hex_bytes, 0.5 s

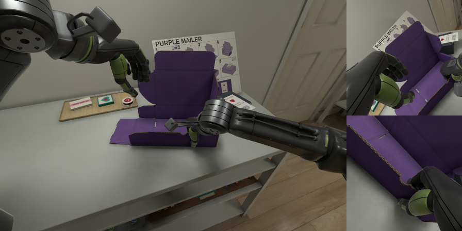R 68 432 375, 1 100 -3, -16 3 99, 0, tips 15 40 124, 20 53 125, 4 51 125, -13 48 122, -27 50 109. L -81 187 344, 23 95 19, -37 26 -89, 35, tips 15 -22 124, 21 -72 125, 4 -72 125, -12 -72 121, -28 -75 109. Base. Head 17 39. Camera 453, 0 63 77, 100 0 0

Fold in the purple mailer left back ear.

800800800800800800FF680080080080080080080080080080080080080080080055F59A7896617F9B2FA20800800800800800800800800800800800800800800800800800800800800
